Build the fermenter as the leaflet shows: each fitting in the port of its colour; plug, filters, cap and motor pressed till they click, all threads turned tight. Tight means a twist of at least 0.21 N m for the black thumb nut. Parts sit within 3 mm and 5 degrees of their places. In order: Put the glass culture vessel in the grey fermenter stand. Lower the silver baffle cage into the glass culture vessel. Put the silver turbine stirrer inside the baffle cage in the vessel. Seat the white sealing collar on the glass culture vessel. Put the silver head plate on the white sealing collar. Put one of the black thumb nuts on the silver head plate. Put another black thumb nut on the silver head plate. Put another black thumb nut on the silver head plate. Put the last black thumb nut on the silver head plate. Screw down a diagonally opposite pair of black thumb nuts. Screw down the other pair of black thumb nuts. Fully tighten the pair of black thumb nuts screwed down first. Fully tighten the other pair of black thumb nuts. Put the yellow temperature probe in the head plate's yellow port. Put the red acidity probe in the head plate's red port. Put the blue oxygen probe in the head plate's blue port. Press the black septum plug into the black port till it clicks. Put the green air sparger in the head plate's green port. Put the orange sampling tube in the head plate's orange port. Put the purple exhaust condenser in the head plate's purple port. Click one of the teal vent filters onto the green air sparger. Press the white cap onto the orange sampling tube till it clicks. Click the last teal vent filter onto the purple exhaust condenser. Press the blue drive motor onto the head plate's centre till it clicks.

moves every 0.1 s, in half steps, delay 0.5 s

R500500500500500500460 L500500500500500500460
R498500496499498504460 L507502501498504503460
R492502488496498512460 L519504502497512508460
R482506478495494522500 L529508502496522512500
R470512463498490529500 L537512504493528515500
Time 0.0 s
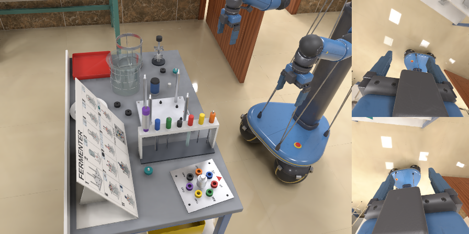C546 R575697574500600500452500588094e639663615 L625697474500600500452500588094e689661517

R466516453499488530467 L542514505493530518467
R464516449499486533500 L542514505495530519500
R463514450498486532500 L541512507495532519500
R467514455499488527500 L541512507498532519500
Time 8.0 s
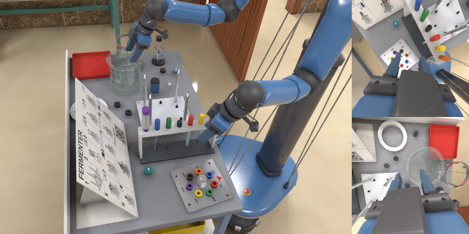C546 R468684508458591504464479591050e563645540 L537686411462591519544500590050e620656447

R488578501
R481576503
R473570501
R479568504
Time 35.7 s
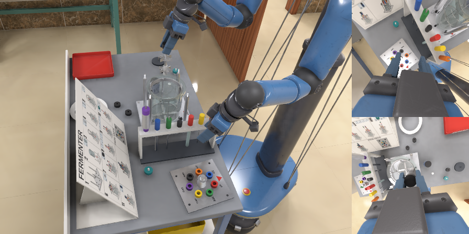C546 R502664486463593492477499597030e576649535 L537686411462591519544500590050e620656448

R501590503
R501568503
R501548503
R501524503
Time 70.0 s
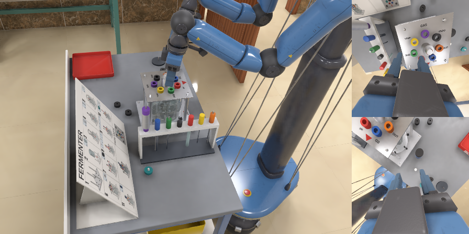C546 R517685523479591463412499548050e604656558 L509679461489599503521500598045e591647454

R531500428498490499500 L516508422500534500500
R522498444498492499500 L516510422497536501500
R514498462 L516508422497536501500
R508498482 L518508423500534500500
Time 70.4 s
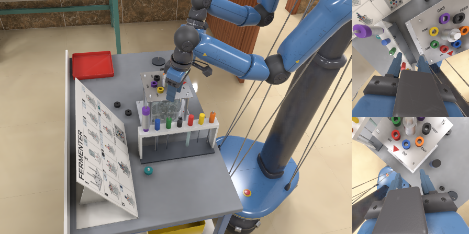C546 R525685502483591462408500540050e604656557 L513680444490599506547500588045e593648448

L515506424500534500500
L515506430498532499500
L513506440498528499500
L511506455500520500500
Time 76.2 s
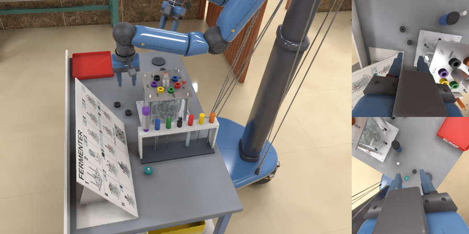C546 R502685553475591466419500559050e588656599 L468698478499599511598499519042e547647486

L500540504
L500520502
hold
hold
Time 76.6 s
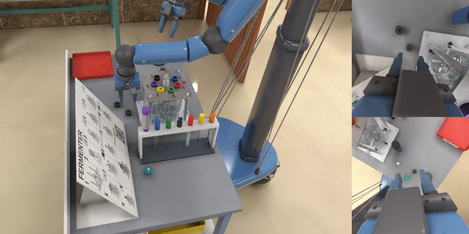C546 R502685553475591466419500559050e588656599 L468720479499599511598499518042e546647486

hold
L500516500
L498534500
L498540502
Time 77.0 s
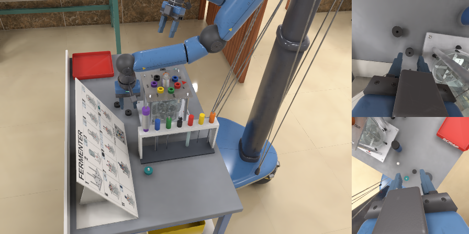C546 R502685553475591466419500559050e588656599 L468727479498599510598500518042e544646486

L498538504
L500532504
L500520502
L502510500
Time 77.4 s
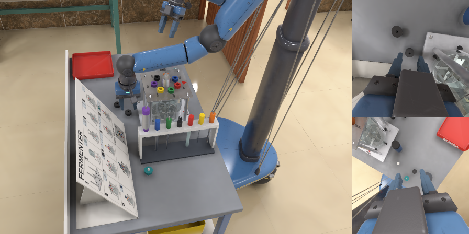C546 R502685553475591466419500559050e588656599 L468730479498599510598500518042e544645486

hold
hold
L500500500500500500460
hold
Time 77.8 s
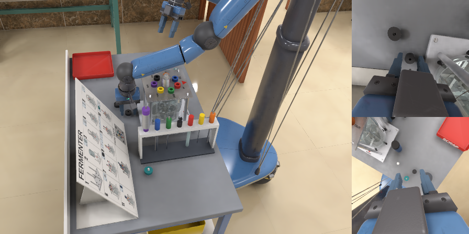C546 R502685553475591466419500559050e588656599 L467738480498599510598500518042e539642485

hold
hold
hold
hold
hold
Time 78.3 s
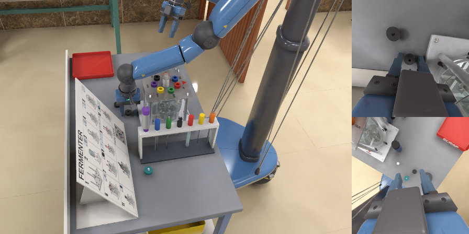C546 R502685553475591466419500559050e588656599 L467739480498599510598500518041e538642485

hold
hold
hold
L500500502
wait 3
L500474500
L500444500
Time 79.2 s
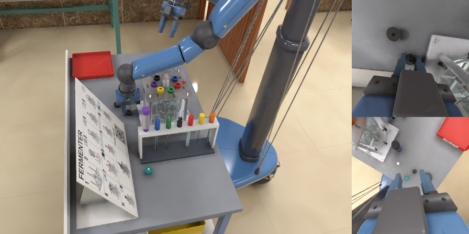C546 R502685553475591466419500559050e588656599 L467739480498599510598500518027e538642485

L500420500
L500408500500498498500
L500418500500490498500
L500438500500482500500
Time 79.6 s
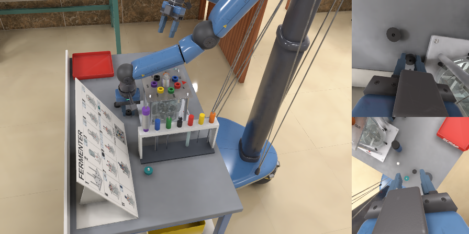C546 R502685553475591466419500559050e588656599 L467738480498599510598500518027e538642485

L502448498500474500500
L504452496502466498500
L505454493502464500500
L507454491500464500500
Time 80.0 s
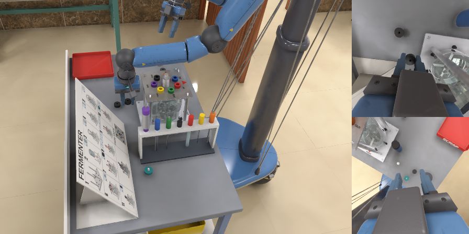C546 R502685553475591466419500559050e588656599 L467719480498599510598500521027e546647487

L511456491500464500500
L513456491500464500500
L513458489500464498500
L516460486500464498500
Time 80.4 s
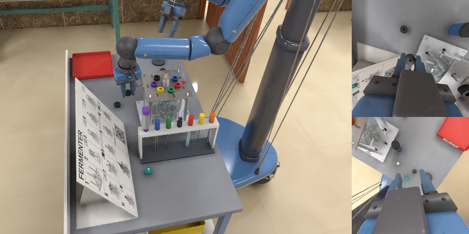C546 R502685553475591466419500559050e588656599 L468709480496599510592500540027e549648487

L520462482500464500500
L524466481500462500500
L529472477500462500500
L533478474500464500500
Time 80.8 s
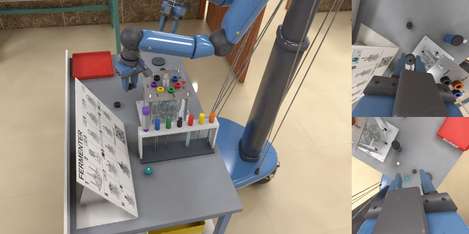C546 R502685553475591466419500559050e588656599 L471698477493599508575500567027e553650487

L533484472500464498500
L535488474500464498500
L535490472500464500500
L535496472500466500500
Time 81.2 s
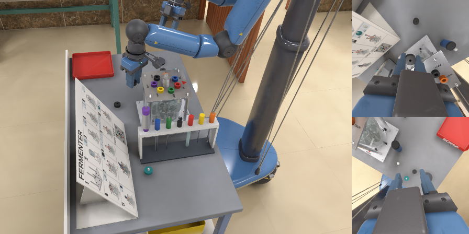C546 R502685553475591466419500559050e588656599 L476690473491599506552500585027e557651487

L533500474500468500500
L531502477500470500500
L522504482498478500500
L516504488498486498500
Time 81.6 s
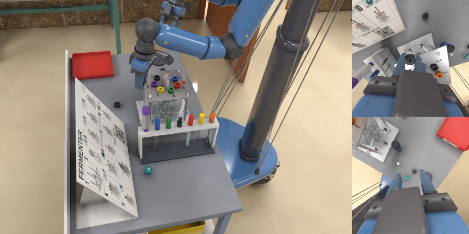C546 R502685553475591466419500559050e588656599 L484687467490599503527500596027e563653486

L507502493500492500500
hold
hold
hold
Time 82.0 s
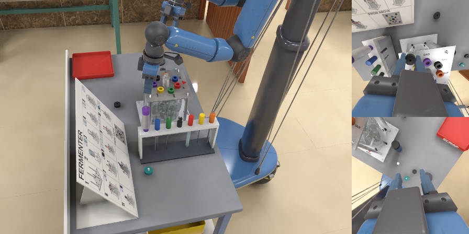C546 R502685553475591466419500559050e588656599 L490688462489599501507500600027e567654486

L500510500
L502520500
L502522500
L502518500
L502518500
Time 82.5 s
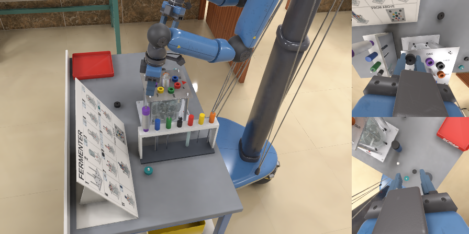C546 R502685553475591466419500559050e588656599 L491688461489599500502500600027e569654487

hold
L500502502
hold
L500498502500500500500
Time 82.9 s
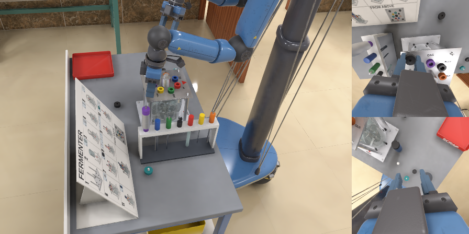C546 R502685553475591466419500559050e588656599 L491690460488599500502500600027e570654487

hold
hold
hold
hold
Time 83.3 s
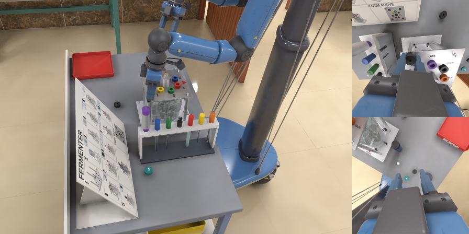C546 R502685553475591466419500559050e588656599 L491693460489599500502500600026e570655487

hold
hold
hold
L500498500500500500514
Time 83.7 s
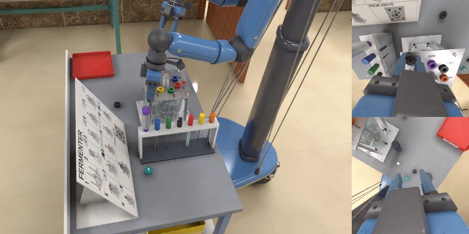C546 R502685553475591466419500559050e588656599 L491693460489599500502500600026e570655487

hold
hold
hold
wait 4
L502500500
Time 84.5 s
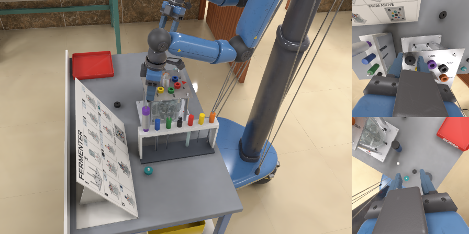C546 R502685553475591466419500559050e588656599 L491692460489599500502500600040e570655487

hold
L502500500
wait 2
L500496500
L500478502
L495462507500498500500
L480464520500492498500
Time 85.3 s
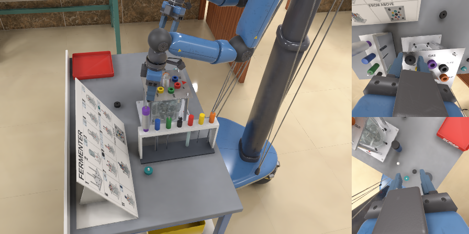C546 R502685553475591466419500559050e588656599 L492693460489599500502500600040e570655487

L462476534500484498500
L446498546500480500500
L437522555500476500500
L437544555500474500500
L442558552502474500500
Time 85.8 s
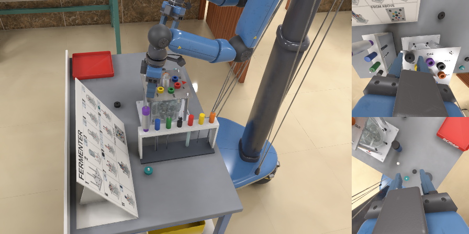C546 R502685553475591466419500559050e588656599 L490687462489599500500500600040e567654487

L446566546502474502500
L449570544500474502500
L449570542500476502500
L451570543500476502500
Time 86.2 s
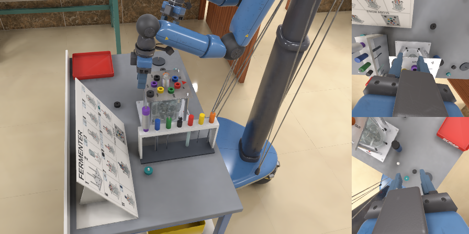C546 R502685553475591466419500559050e588656599 L480688471490599498486501599040e561652488

L455564539500478500500
L462554534502480500500
L471540525502484502500
L480528516500490502500
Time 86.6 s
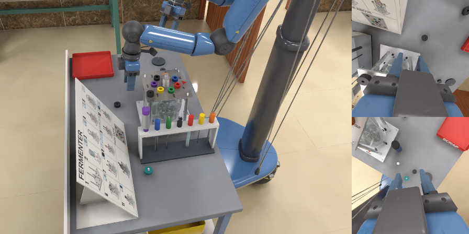C546 R502685553475591466419500559050e588656599 L466704483491600496464501593040e550649491

L491512507500496502500
hold
hold
R500504500 L500504500
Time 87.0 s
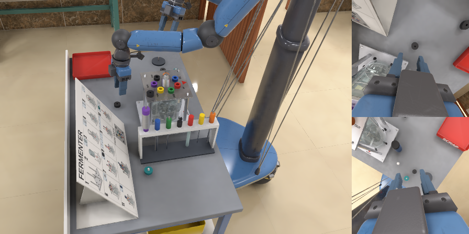C546 R502685553475591466419500559050e588656599 L457717491492600495450500586040e539643494

R500518500e500518500 L500518500e498516500
R500532500e500534500 L498530500e500534500
R500534500e498540500 L500536500e502540500
R500524500e498530500 L500526500e500530500
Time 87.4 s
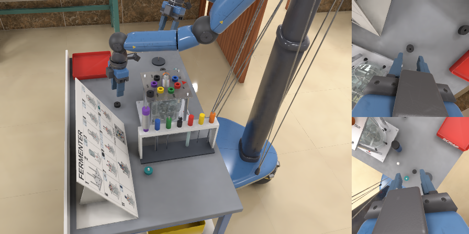C546 R502685553475591466419500559050e588656599 L455720492491599494447500585040e538642494

R500512500e500514500 L500512500e500514500
hold
hold
hold
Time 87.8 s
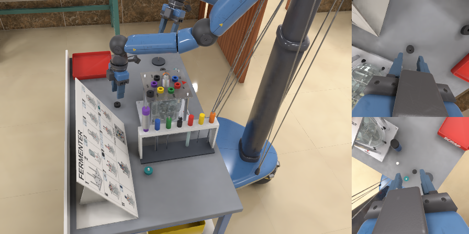C546 R502689553475591466419500559050e589660599 L455724492491599494447500585040e538646494

hold
L498516498
L496532496
L496540496
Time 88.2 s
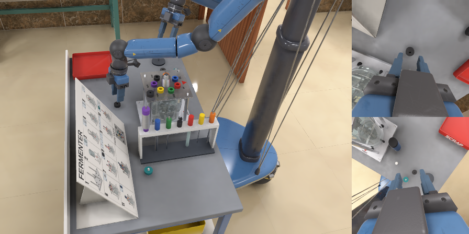C546 R502693553475591466419500559050e588664599 L455727492491599494447500585040e538650494

L496540498
L496532498
L498522498
L500510500
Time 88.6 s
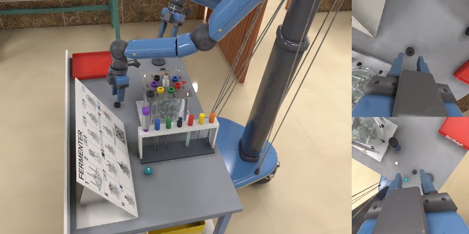C546 R502693553475591466419500559050e588664599 L455730492491599494447500585040e536648494

hold
hold
hold
L500500500500498500460
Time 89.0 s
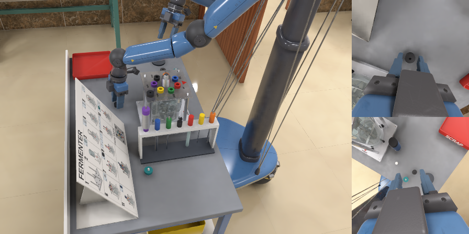C546 R502693553475591466419500559050e588664599 L454738491491599494447500585040e531645494

hold
hold
hold
hold
hold
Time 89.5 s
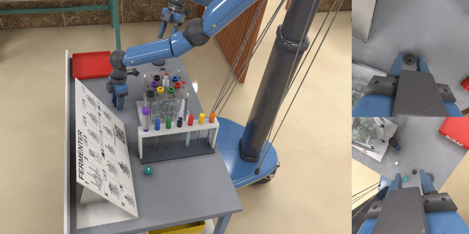C546 R502693553475591466419500559050e588664599 L454738491491599494447500585040e531645494

hold
hold
R500494500 L500494500e502498498
R500482500e500482500 L500482500e502484498
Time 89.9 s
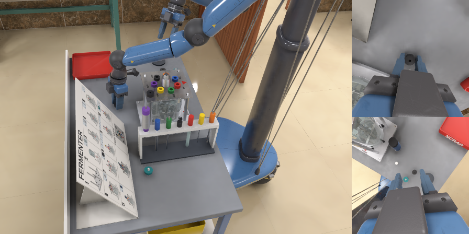C546 R502693553475591466419500559050e588664599 L454739491491599494446500584027e530645494

R502468500e500468500 L502468500e500468500
R502464500e502462500 L502464500e500462500
R502472500e502470500 L502472500e500470500
Re500486500 L500486500e500486500
R500498500 Le500498500
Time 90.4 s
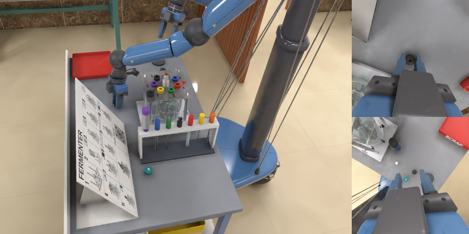C546 R502692553475591466419500559050e588663599 L454738491491599494447500584027e531644494

hold
hold
hold
L510476497
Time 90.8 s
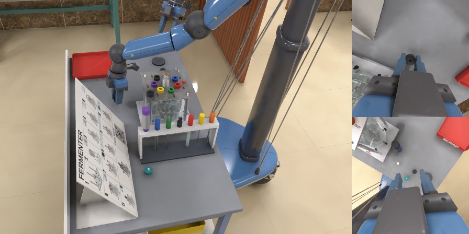C546 R502685553475591466419500559050e588656599 L454731491491599494446500584027e531638494

L519450492
L529430489
L538416488
L544410485500500500500
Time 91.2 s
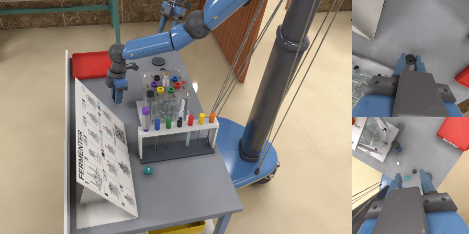C546 R502685553475591466419500559050e588656599 L454731491491599494446500584027e531637494

L544410483
L546412483500500500500
L550416482500500502500
L559422479500500504500
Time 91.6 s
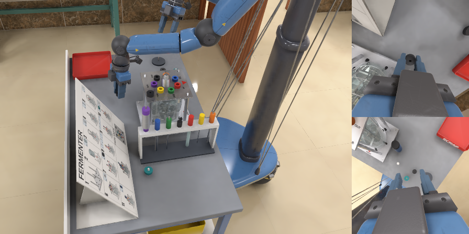C546 R502685553475591466419500559050e588656599 L459717489491599494447500585027e544646493

L567430476500500504500
L576440473499500506500
L582448469497500506500
L584456468497498506500
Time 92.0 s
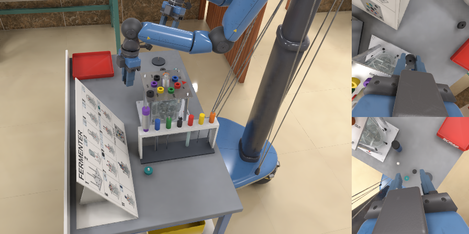C546 R502685553475591466419500559050e588656599 L470697486489599495447499585027e555651492

L589464466497498506500
L592480466
L594496467498500498500
L592518466498500496500
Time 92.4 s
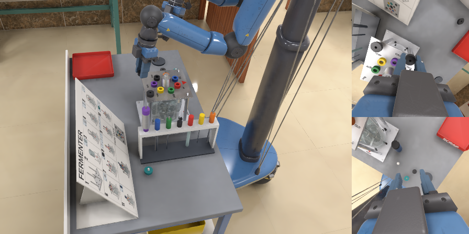C546 R502685553475591466419500559050e588656599 L483685481484599494447496585027e565654491

L588534468499500494500
L578540473499500492500
L565538477499500492500
L542526487501500490500
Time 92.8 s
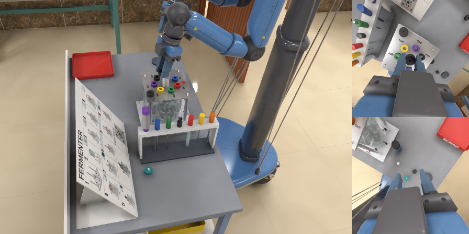C546 R502685553475591466419500559050e588656599 L506678473481598493447496584027e586656493

L521512494503500490500
L508504499503500492500
hold
hold
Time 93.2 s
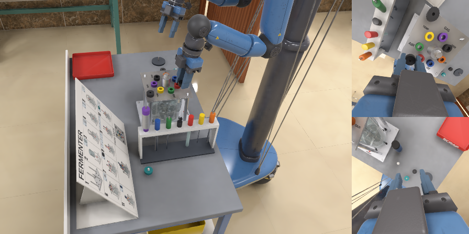C546 R502685553475591466419500559050e588656599 L523686467486599493447499585027e601655499

hold
L502510500
L502522500
L500522500
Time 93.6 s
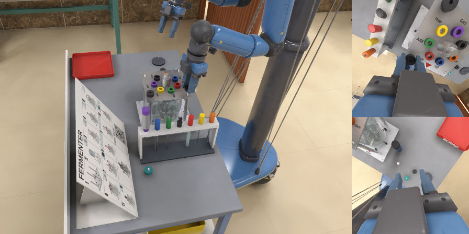C546 R502685553475591466419500559050e588656599 L526688466491599495447500585027e601655499

L500518500
hold
L500502502
hold
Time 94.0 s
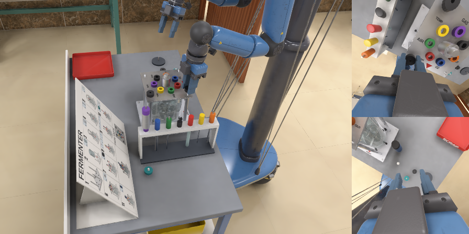C546 R502685553475591466419500559050e588656599 L526690466491599495447500585027e601655500

hold
L500500500500500500500
hold
hold
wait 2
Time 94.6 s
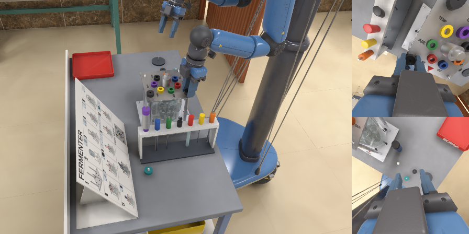C546 R502685553475591466419500559050e588656599 L526692466491599494447500585026e602655500

hold
hold
hold
L500500500500500500514
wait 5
R500482502 L500478502500500504500
R499466506 L495456505499500506500
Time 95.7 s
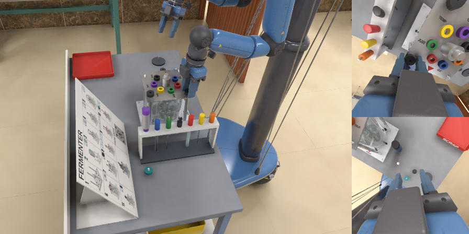C546 R502685553475591466419500559050e588656599 L526693466492599494447500585040e602655500

R499458506 L472446515497502508500
R501456506 L445448526495504509500
R499464506 L422460533495504509500
R498476504 L407472540497506508500
R498486502 L400484543497506506500
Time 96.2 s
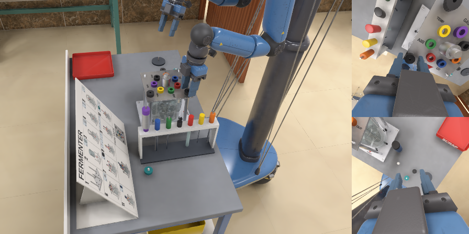C546 R502683554475591466419500559050e588656599 L526689466490599494447500585040e602655500

L400492545497506506500
L400496545497506506500
L402498545497506506500
L402498545497506506500
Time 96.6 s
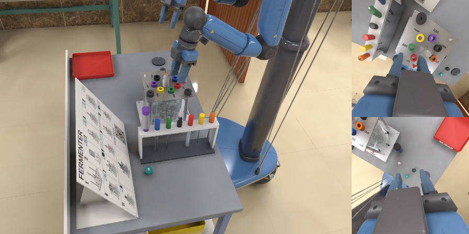C546 R502674555475591466419500559050e585656598 L510679473482598491450499586040e590656494

L402500545497506506500
L400500545497506508500
L400500543497506508500
L400500543497506508500
